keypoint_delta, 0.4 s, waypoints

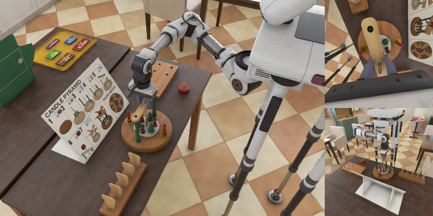R -79 934 884, 1 100 0, -91 1 41, 31. Base. Camera 1146, 0 73 68, 100 0 0

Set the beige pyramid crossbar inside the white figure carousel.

R500514500472499513528499487 B500500500
